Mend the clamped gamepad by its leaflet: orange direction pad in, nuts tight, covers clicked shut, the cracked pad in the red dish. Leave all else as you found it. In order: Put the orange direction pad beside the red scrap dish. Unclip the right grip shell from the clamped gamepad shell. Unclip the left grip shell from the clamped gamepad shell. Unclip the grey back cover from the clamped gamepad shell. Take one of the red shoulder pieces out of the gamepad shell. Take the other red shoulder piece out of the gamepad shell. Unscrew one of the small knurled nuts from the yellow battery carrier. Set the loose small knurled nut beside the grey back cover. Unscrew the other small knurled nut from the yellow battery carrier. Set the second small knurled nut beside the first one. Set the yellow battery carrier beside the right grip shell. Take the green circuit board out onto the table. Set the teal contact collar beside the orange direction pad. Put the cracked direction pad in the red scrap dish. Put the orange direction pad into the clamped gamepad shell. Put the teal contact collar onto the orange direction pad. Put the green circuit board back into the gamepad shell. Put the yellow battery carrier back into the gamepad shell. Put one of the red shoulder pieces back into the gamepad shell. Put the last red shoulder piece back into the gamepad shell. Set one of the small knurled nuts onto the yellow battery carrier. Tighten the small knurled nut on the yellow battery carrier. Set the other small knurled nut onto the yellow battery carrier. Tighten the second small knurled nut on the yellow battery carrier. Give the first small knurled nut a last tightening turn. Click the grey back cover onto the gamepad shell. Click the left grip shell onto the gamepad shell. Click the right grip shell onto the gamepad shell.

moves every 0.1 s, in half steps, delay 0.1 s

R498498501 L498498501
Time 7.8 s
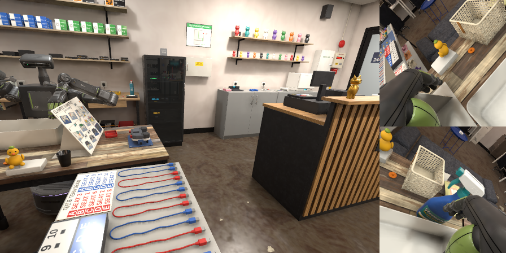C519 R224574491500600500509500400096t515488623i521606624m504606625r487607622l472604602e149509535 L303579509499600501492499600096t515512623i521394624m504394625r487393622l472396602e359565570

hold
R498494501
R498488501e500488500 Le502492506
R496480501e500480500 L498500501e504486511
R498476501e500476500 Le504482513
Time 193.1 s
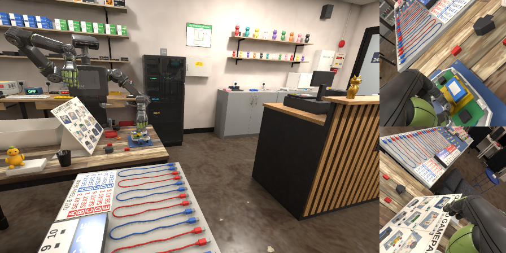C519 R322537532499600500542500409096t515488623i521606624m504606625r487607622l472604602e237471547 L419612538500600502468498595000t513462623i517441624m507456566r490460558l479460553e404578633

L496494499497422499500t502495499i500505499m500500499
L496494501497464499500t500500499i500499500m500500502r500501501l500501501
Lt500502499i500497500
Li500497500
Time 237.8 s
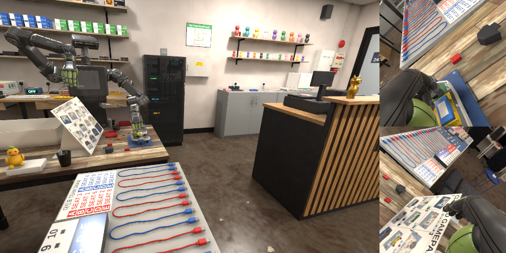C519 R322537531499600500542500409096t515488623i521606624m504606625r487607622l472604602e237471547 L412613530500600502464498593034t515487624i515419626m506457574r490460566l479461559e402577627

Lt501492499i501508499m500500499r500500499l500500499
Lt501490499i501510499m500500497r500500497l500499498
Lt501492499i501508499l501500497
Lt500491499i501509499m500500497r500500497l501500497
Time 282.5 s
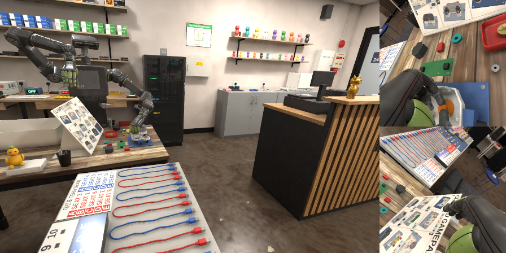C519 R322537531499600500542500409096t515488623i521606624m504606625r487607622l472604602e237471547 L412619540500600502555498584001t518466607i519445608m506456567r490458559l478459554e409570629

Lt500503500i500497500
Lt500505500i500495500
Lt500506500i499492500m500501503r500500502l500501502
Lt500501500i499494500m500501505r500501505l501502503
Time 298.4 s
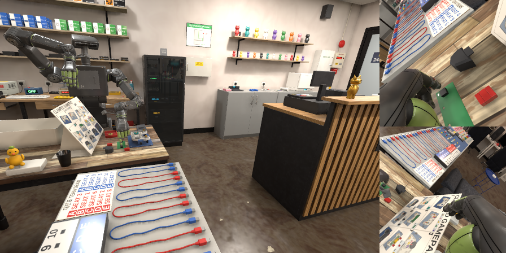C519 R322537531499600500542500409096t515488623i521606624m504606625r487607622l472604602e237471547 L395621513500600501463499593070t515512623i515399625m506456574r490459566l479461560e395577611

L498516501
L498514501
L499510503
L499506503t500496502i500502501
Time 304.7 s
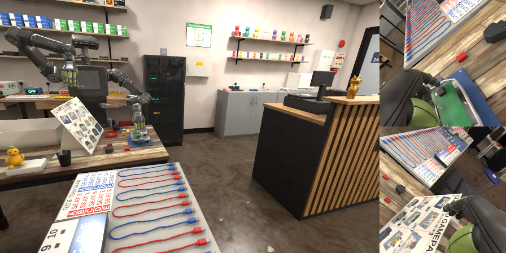C519 R322537531499600500542500409096t515488623i521606624m504606625r487607622l472604602e237471547 L416611531501600501463500593073t515513622i515394623m506457573r490460565l479462558e407572629

hold
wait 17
L498480501
L497466503t500490502i500510502
L489464512t500484502i500519502
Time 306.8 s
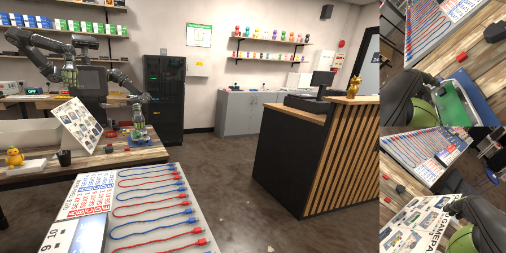C519 R322537531499600500542500409096t515488623i521606624m504606625r487607622l472604602e237471547 L416610531501600501464499593073t515513622i515394623m506456574r490460566l478462559e407571629

L479476524500498500500
L461490541i500512500
L448502558501500502500t500494500
L436510572t500487499i500515500e510502560
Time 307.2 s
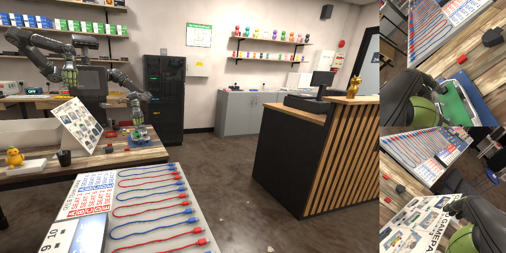C519 R322537531499600500542501409096t515488623i521606624m504606625r487607622l472604602e237471547 L412605536502600501463500593048t515497626i515413625m506456574r490460566l478462559e409570633

L430514581t500495498i500502500e509498563
L426516582503500501500t500499499i500498500
L426516582
L428516579501500504500
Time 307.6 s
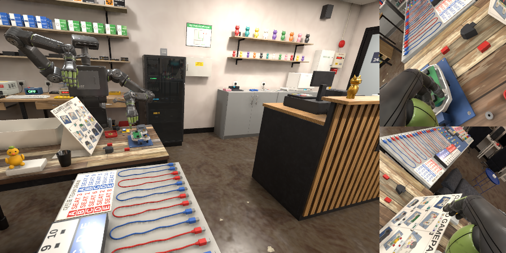C519 R322537531499600500542500409096t515488623i521606624m504606625r487607622l472604602e237471547 L397608552501600501463499593036t515489625i515419625m506456574r490460566l478462559e410571646

L431516576
L442520566503500501500
L452526552
L467534534
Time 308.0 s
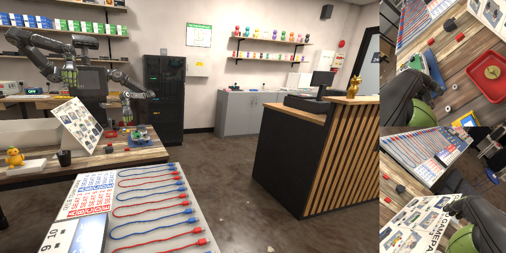C519 R322537531499600500542500409096t515488623i521606624m504606625r487607622l472604602e237471547 L383612568500600502463498593040t515491624i515416625m506456574r490460566l478462559e409571658

L481534519
L490522508501500502500
hold
L498498501
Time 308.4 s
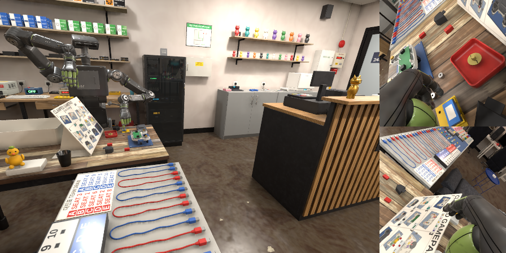C519 R322537531499600500542500409096t515488623i521606624m504606625r487607622l472604602e237471547 L378619573500600503463497593040t515491624i515416625m506456574r490460566l478462559e407573661

hold
L498498501
L499504503
L499510503500498500500
L499512503
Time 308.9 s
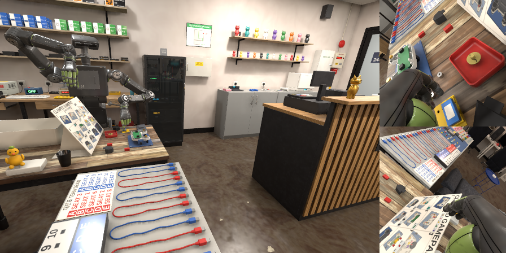C519 R322537531499600500542500409096t515488623i521606624m504606625r487607622l472604602e237471547 L378620573499600503463497593040t515491624i515416625m506456574r490460566l478462559e407573662

L498512501
L498514501
L498512501
L498508501
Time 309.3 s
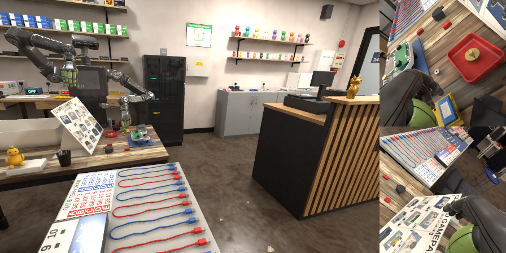C519 R322537531499600500542500409096t515488623i521606624m504606625r487607622l472604602e237471547 L378623574499600503462497592040t515491624i515416625m506456574r490460566l478462559e406574662

L498504501
hold
hold
Lt500494500i500505500
Lt500490500
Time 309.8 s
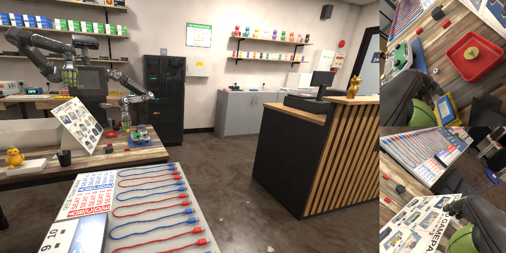C519 R322537531499600500542500409096t515488623i521606624m504606625r487607622l472604602e237471547 L378624573499600503462497592040t515491624i515416625m506456574r490460566l478462559e406574662

Lt500495500i500505500
Lt500497500i500505500
Li501503500
Lt501494499i501507499m500500499r500500499l501499499
Lt501493499i501508499m500500497r500500497l501499498
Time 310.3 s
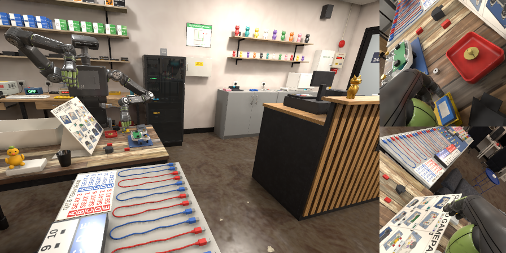C519 R322537531499600500542500409096t515488623i521606624m504606625r487607622l472604602e237471547 L378624573499600503462497592032t515485624i515420625m506456574r490460566l478462559e406574662

Lt501491499i501510499l501500497
L498500501t501490499i501510499m500500497r500500497l500500497
Lt501488499i501511499m500500497r500500497
Lt501487498i501512499m500500497l500499498
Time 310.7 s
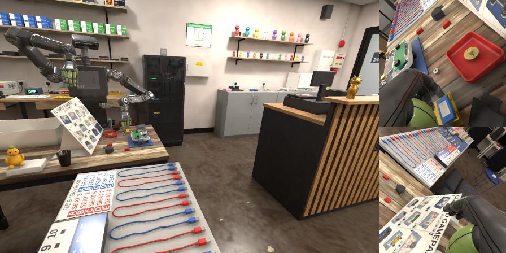C519 R322537531499600500542500409096t515488623i521606624m504606625r487607622l472604602e237471547 L378624573499600503462497592029t515483624i515423625m506456570r490460562l479461556e406574662

Lt501485498i501513499m500500497r500499498
Lt501484497i502515498m500500497r500499498l500499498
L498498501t501483497i502517497r500499498
L498486501t501482497i502518497m500499498r500499498l500499498
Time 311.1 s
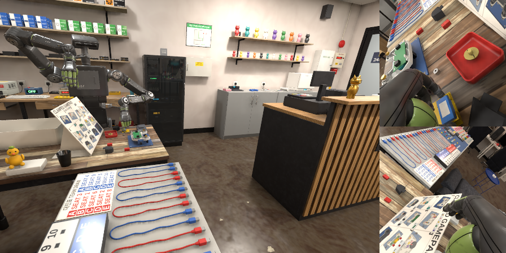C519 R322537531499600500542500409096t515488623i521606624m504606625r487607622l472604602e237471547 L378624573499600502462498592028t515482624i515423625m506456567r490459560l479460554e406574662

L501470497t501481496i502519496
L510456486t501479496i502520496m500499498r500499498
L519454475t502478495i502521495l500499499
L530460458
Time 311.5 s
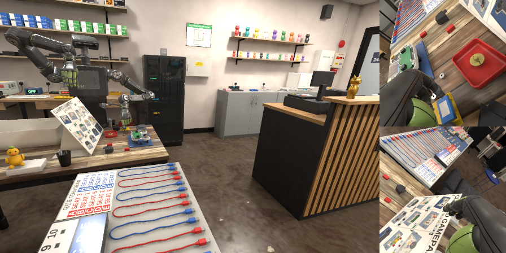C519 R322537531499600500542500409096t515488623i521606624m504606625r487607622l472604602e237471547 L380618572499600503462497592028t515482624i516424625m506455564r490458558l478459552e407573661

L540468444499502498500
L551472432t502478495i502522495m500500499r499499499l500500499e509494451
L558474423
L562474420
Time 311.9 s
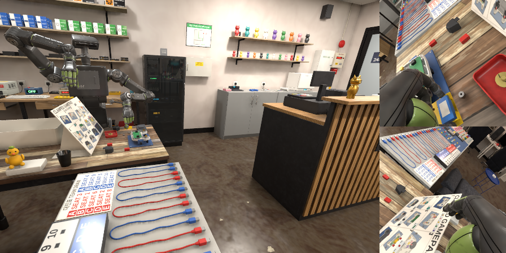C519 R322537531499600500542500409096t515488623i521606624m504606625r487607622l472604602e237471547 L390611559500600503463497593028t515482624i515424625m506455563r490457557l478458551e409572652

L560474421
L558474421
L557474424
L550480435
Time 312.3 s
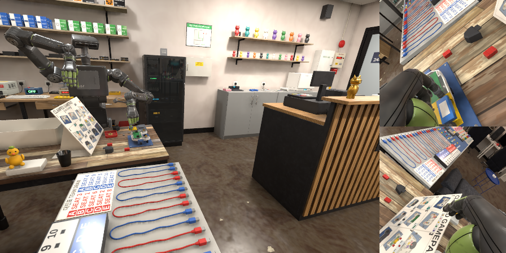C519 R322537531499600500542500409096t515488623i521606624m504606625r487607622l472604602e237471547 L404607541499600503463497593028t515482624i515424625m506455563r490457556l478458551e409571638

L541490446497502499500
L526504466
L514512480
L504510492
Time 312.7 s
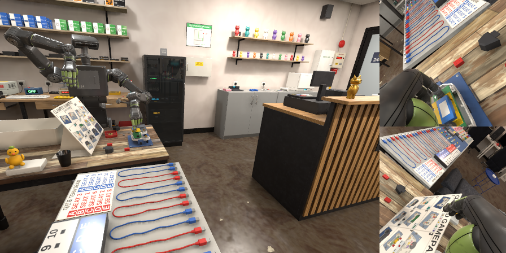C519 R322537531499600500542500409096t515488623i521606624m504606625r487607622l472604602e237471547 L412606531499600502464498593028t515482624i515424625m506455563r490457556l478458551e408570628

L500502500
L499498503499500498500
hold
L498498501
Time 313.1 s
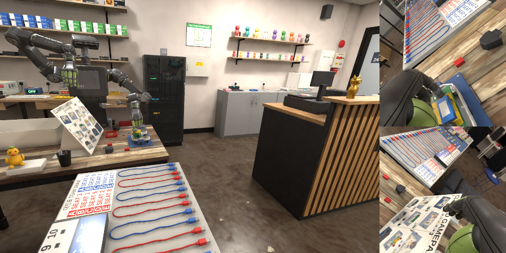C519 R322537531499600500542500409096t515488623i521606624m504606625r487607622l472604602e237471547 L412607530499600502464498593028t515482624i515424625m506455563r490457556l478458551e408571627

L498502501498500501500t501478495r500500499
L501504502496502501500
L501506502
L499506503
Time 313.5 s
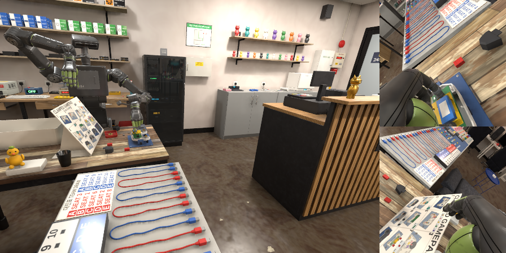C519 R322537531499600500542500409096t515488623i521606624m504606625r487607622l472604602e237471547 L413608530499600500465500594028t515482624i515424625m506455563r490457556l478458551e407571628

L496504501
L498502501
hold
hold
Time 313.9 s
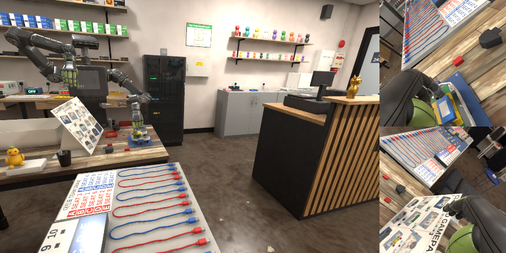C519 R322537531499600500542500409096t515488623i521606624m504606625r487607622l472604602e237471547 L413610531499600500465500593028t515482624i515424625m506455563r490457556l478458551e407572629

hold
L496502499498500501500
L496506499
L498508501
L499506503t500479495i503521495
